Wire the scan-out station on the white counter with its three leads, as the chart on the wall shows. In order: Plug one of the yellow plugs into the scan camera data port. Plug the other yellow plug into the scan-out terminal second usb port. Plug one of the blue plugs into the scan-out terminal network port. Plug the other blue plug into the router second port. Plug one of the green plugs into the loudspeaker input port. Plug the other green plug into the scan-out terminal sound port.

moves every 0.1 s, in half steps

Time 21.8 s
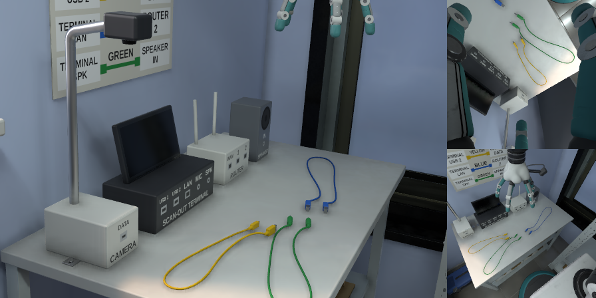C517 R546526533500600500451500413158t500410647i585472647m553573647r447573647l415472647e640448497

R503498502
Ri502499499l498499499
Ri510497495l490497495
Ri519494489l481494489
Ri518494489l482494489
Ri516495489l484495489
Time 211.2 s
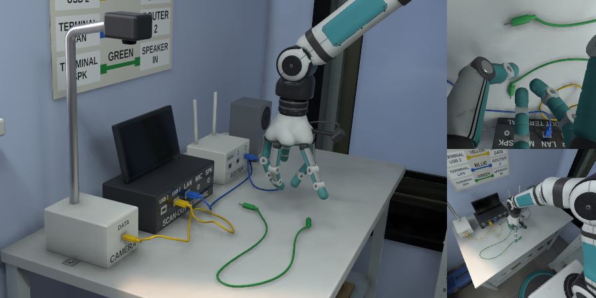C517 R537608543500600500403500475022t500481647i611464631m511515647r489515647l388463630e612484510

Ri503499497
hold
hold
R491506507500492500500t500498500i502499498m501502500r499501500
R480514514500482500500r498502500
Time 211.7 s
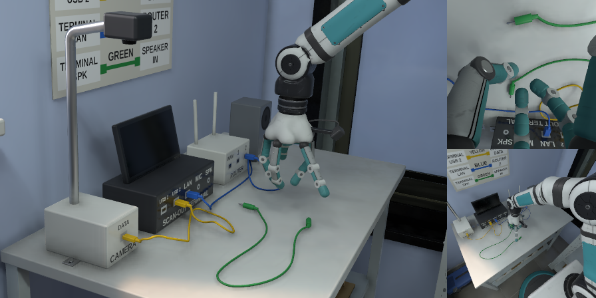C517 R536609543500600500404500471023t500480647i612464630m511516647r489516647l387463629e611484510

R468524523500466500500
R455532532500454500500m501501500r499501500
R446542535500448500500
R447548534499448502500
R461548526501458503500
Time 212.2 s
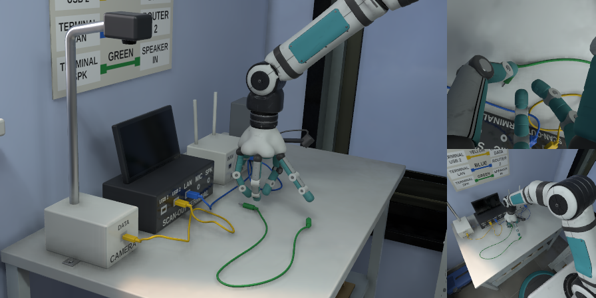C517 R523620552501600499426500433026t500479647i613463629m512517647r487517647l387463629e598495517

R475544518501472503500
R489536510501486503500
R497528505
R502516501502500501500
R504508500t500502500m499499500r501499500
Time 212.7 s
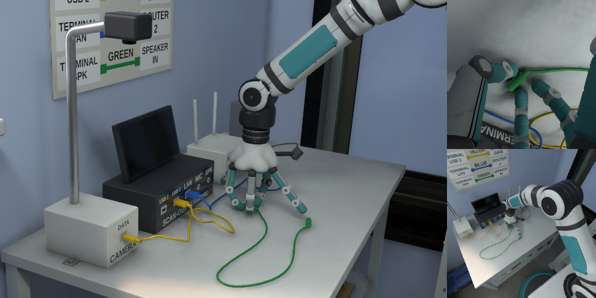C517 R520628554500600500433500426026t500479647i613463629m512517646r488517646l387463629e592501520

R503506499t500505500m497496500r503496500
hold
Rt500505500m497496500r503496500
Rt500505500m497496500r503496500
R504506500t500505500m497496500r503496500
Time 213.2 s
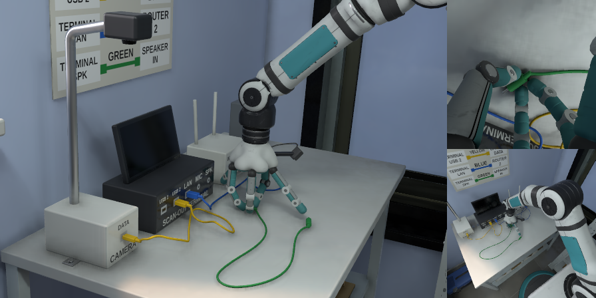C517 R520628554500600501433500426013t500486647i613463629m509512647r491512647l387463629e592502520

Rt500505500m497496500r503496500
Rt500500499m497496500r500499500
Rt500504498i499500501m498497498r502496498l501500501
Rt500511493i497501503m495493494r505492494l505502504
Rt500518489i494502506m492490491r509489491l506502505
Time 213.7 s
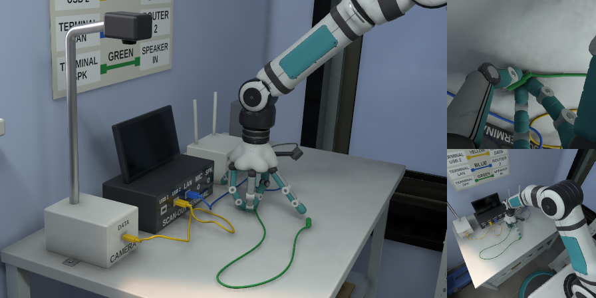C517 R520628554500600500433500426008t500488646i612464630m507510646r493510646l390464631e592502520

Ri492503507m492489491r509488491l506502505
Ri493502506l506502505
Ri494502505r507489492l506502505
Ri494502505l506502504
Rl506502504
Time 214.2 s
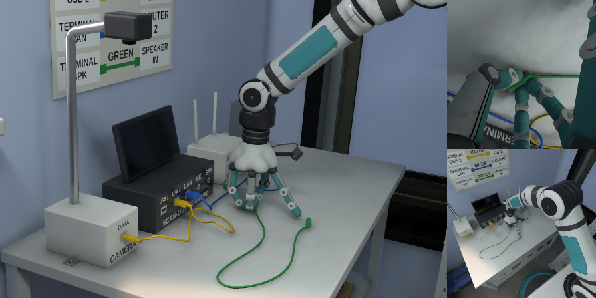C517 R520628554500600501433500426007t500489646i602467639m507510645r493510645l399467638e592502520

Rm493489493l506502504
Rl507502504
Rl507502504
Rl506502503
R504500498l505502503
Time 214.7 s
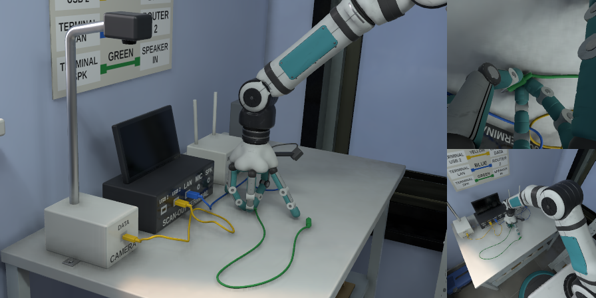C517 R520628554500600501433500426007t500489646i600467640m507510646r493510645l408470644e592502520

R504494498
R503480499497500501500
R503464502495500504500
R506456506489498510500
R507458509482496515500
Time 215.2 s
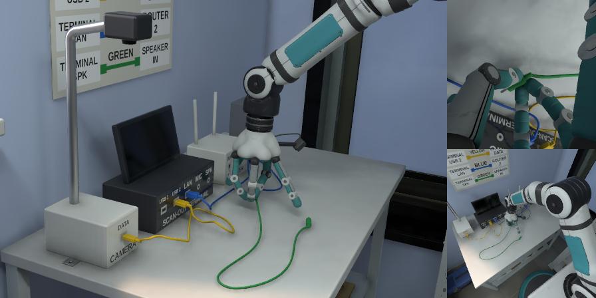C517 R520622554496600496434495425007t500489646i600467640m507510646r493510645l411471645e596498520

R504468512476494521500
R501478514473494526500m494488492r507489493
R489488519476494525500
R476496521480494521500
R466504522487496513500
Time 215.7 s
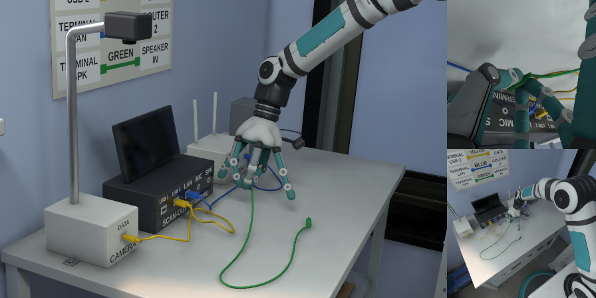C517 R516617558476593473443464426007t500489646i600467640m507510646r493510646l411471645e600498527

R460508520493496508500
R461506519497496505500
R466502517497494505500
R474500512497494505500
R479500511498496503500
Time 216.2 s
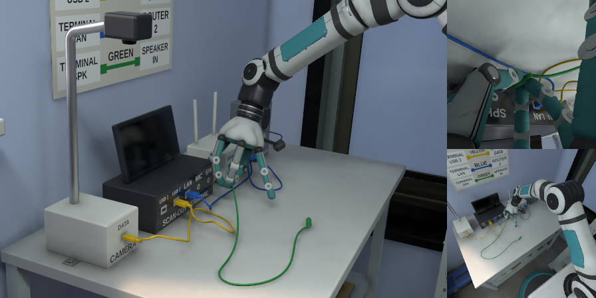C517 R506619562474591469448459425007t500489646i600467640m507509646r493510646l411471645e594507532

R489498507498498503500
R495498504
R497498501499498502500
hold
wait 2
R500498500
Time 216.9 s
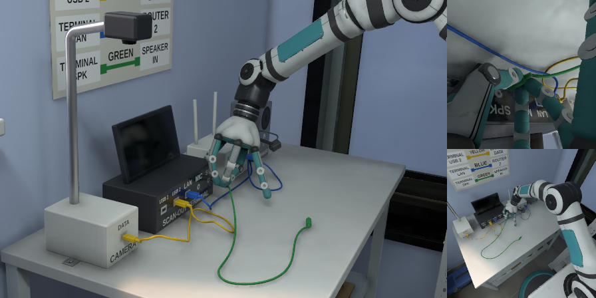C517 R504619563473591468449458425007t500489646i600467640m507509646r493510646l411470645e593509533

R499498502
R499498502
R499498502
R497498501
R496498502
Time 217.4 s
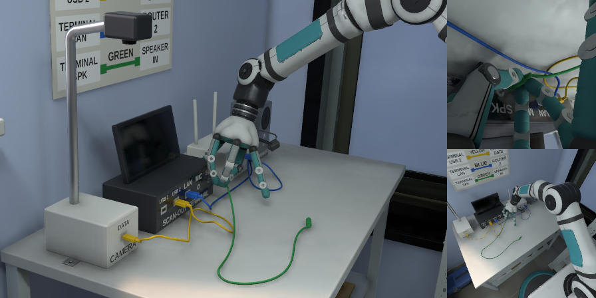C517 R503619564473591468449458425007t500489646i600467640m507509646r493510646l411470645e593510534

hold
R501498503
hold
hold
hold
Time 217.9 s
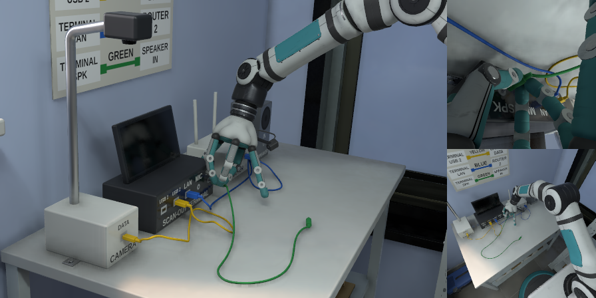C517 R503619564473591467449458425007t500489646i600467640m507509646r493510646l411470645e592511534

R502498501501498503500
R501498503501494505500
R501498503500494507500m494487492r506488493
R501498503500496507500
R500496504501496505500
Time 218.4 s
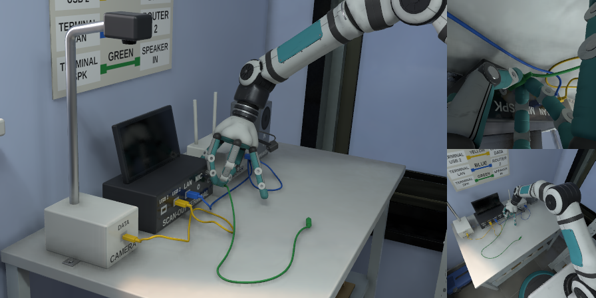C517 R503619565470589467454456423007t500488646i600467640m508509646r494510646l411469645e593510534

R500496504501498505500
R500498504500500507500
R500496504
R497496505501500505500
R497496505
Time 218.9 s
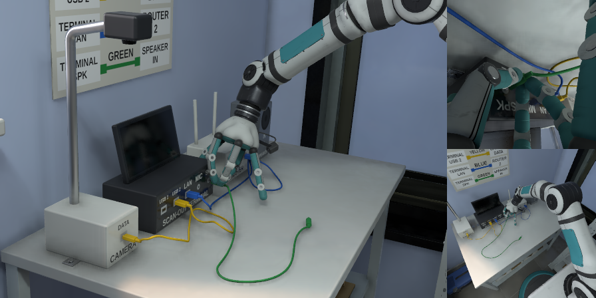C517 R503619565466588467456455423007t500488646i600467640m508509646r495509646l411470645e594510535

Rr503489493
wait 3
R503498499
hold
hold
R502498501m492488492r503490495
Rt500510494m495493495r502494497
Rt500502499m499499499r500499499
Rt500499500m501500500r500500499
Rm501500500r499500500
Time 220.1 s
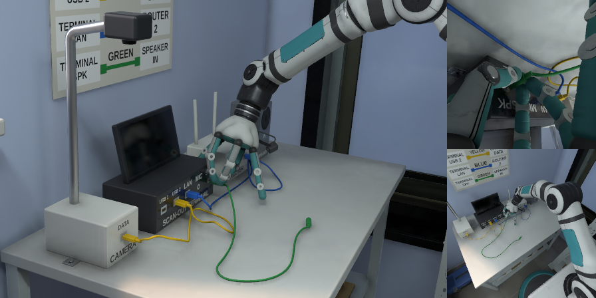C517 R502618566466588467456455422010t500486647i600467640m509510646r494510645l410471645e594510535

Rt500499500m500500499r499500500
Rm500501499r499501500
Rt500496499m502503499r497503500
Rt500496499m503504500r496504500
Rm502502500
Rt500499500r495504501
hold
Rr495503502
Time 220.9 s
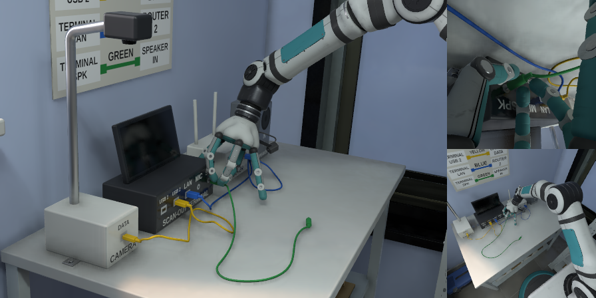C517 R503619566466588467457454422017t500482646i600467640m512513646r493513644l410471645e594510535

Rr494503502
hold
Rr494503503
R500494500r494503503
R503490502r493503503
R513484501
R530476497r495501502
R548470489i503499498r500499500l495498497
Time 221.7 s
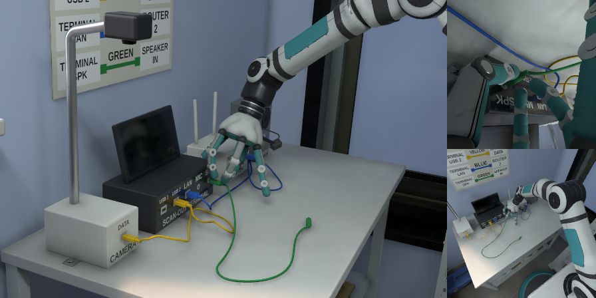C517 R505616566466588468456455422021t500482646i600467640m512513646r487516647l410471645e596506534

R566470479502500501500t500500501i507498494m500501501r503499500l487496492
R571472475508498502500t500499501i512496489m500503501r502500500l477493484
R564480475517494503500m499502501r501500500l482494487
R547488479530488504500i510497491l489496491
R525494485543482507500
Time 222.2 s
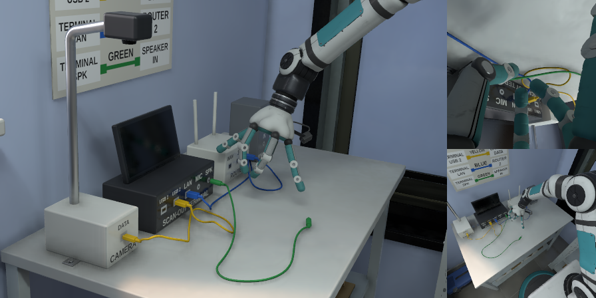C517 R522610560464591478461464415022t500481647i608465634m511515647r489515647l389464631e609491525

R508498491550476509500
R501502494556474512500
R500504496557472513500
R500504496557470513500
R499504497557470513500
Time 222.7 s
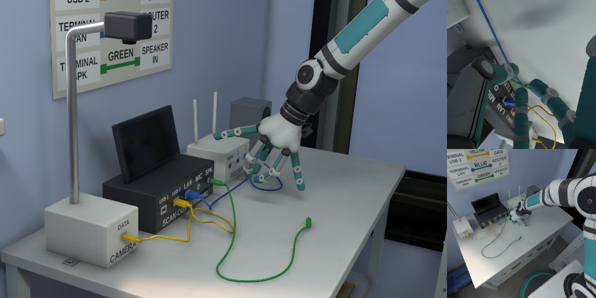C517 R522611559454588515487510401022t500481647i611464631m511515647r489515647l388463629e613484514

R499504497556470512500
R501506498556468512500
R500508500556468515500
R500508500555468517500
R500506500555470517500r501500500
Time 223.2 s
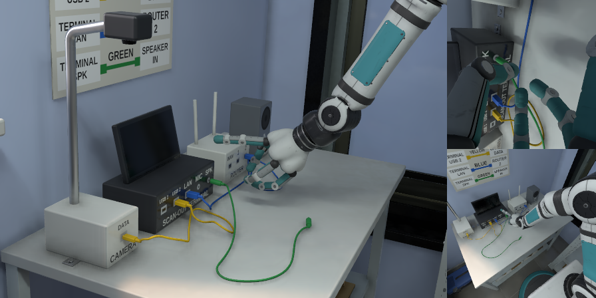C517 R520612559435565540511560421022t500481647i611464631m511515647r489515647l387463629e610485512

R500506500554470519500
R499508502552470522500
R496510502548474522500
R488514504540480522500
R479518508531486519500
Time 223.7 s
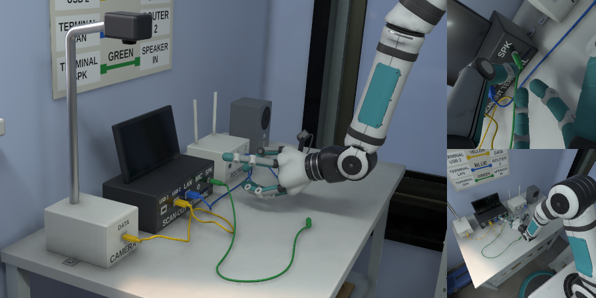C517 R518614559416532544513591460021t500481647i611464631m511515647r489515647l387463629e597497519

R473520514518492513500
R473520514508496507500
R478514510502498504500
R487508506
hold
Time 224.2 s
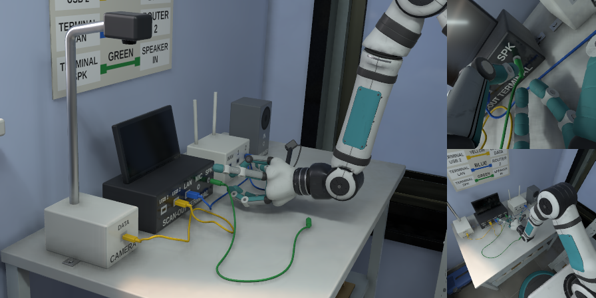C517 R511619562412522542509595469021t500481647i611464631m511515647r489515647l387463629e590506524

R501500503
hold
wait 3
R503496502
hold
hold
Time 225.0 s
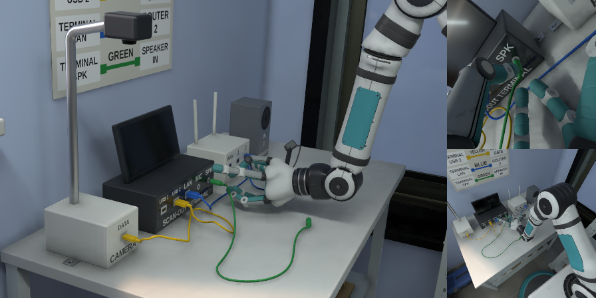C517 R511619562412522542509594469021t500481647i611464631m511515647r489515647l387463629e590507524

R488502504
R474506508
R473506507
R481502505
hold
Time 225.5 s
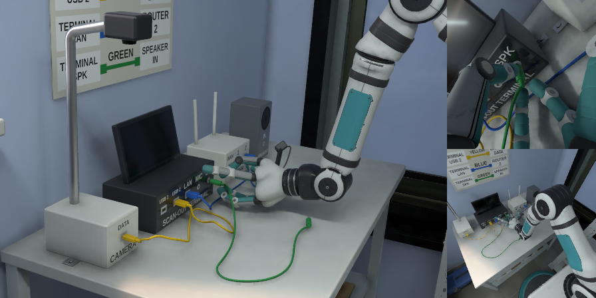C517 R505620564412522542509594469021t500481647i611464631m511514646r489515647l387463629e588509524

hold
Rt500502500i502499498m499499500r501498500
R502498501t500505500m497496500r503496500
Rt500505500r503496500
Rt500505500m497496500r503495500
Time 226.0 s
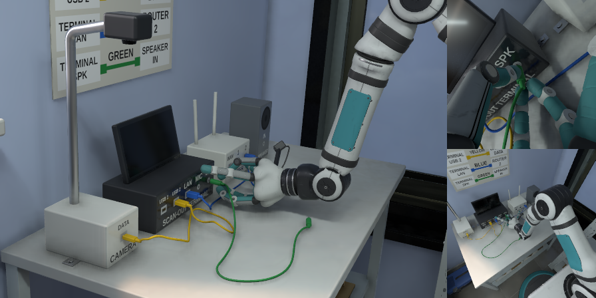C517 R505620564412522542509594469012t500486647i612464630m508511647r492512647l387463629e588509524

Rt500505500i501500499m497496500r503495500
Rt500505500m497496500r503495500
Rt500501499m499499499r501498499
Rt500510494i499500500m494493495r506492494l502501502
Rt500519487i497501502m490486489r511485488l506502505
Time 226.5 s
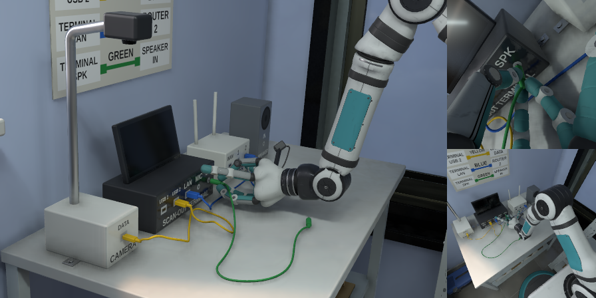C517 R505620564412522542509594469006t500489647i610464632m507509647r493509647l388464630e588509524

Rt500525481i495502504m486482484r514481483
Rt500523483i495502504m487483485r513481484l506502505
Rt500518488i496501503m490486489r510485489l506502505
Rt500516489i498500501m491488490r509486490l506502505
Rl506502504
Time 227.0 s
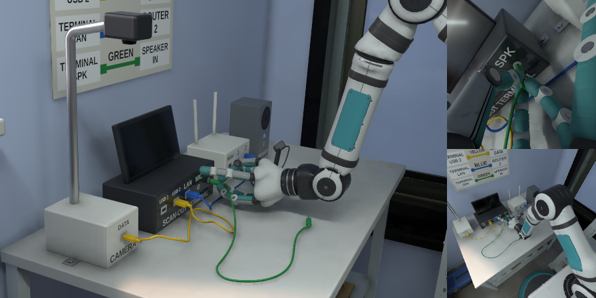C517 R505620564412522542509594469004t500490646i598468641m506508646r494509646l397467638e588509524

Ri501500499l506502504
Rl506502504
Rl507502504
R503498499
R505498499
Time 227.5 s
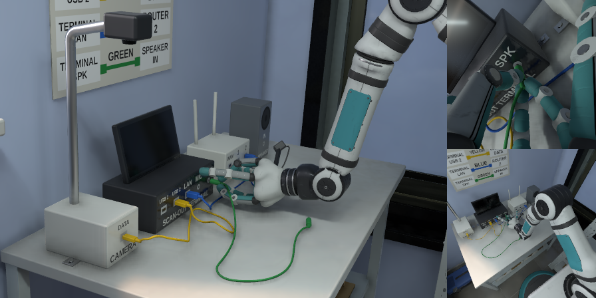C517 R505620564412522542509594469004t500490646i595469643m506508646r494509646l407469643e588509524

R511498497l504501502
R519496495t500518489m490487490r510485489l504501502
R527494493t500520486m488485488r511484487
R537486497t500517490i504498497m490488491r509486490l502501501
R546480504
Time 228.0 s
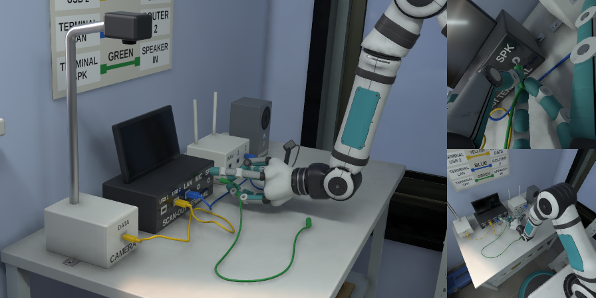C517 R512618563412523542509594469004t500490646i595469643m506508646r494509646l410471645e590507524

R556476527498500499500
R562478551496500500500t500517489r510486490
R563482578495498501500
R562490595493498503500
R563494605492498502500
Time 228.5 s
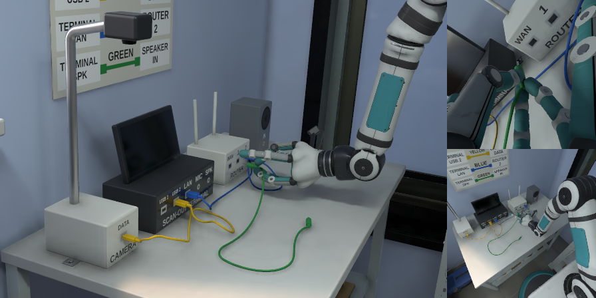C517 R528614581412524540509593464004t500491646i595469643m506508646r494509647l411471645e603501535

R562496610490498501500
R562494610492498502500
R561496609493498500500
R557496607493500500500
R552500604493500500500
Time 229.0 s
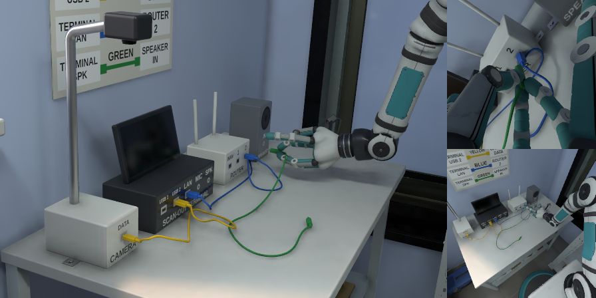C517 R544614611411526537508590457004t500491646i595469643m506508646r494509647l411471645e619504551

R542506597
R530510593498500499500
R518514583
R508516572500500500500
R498514557
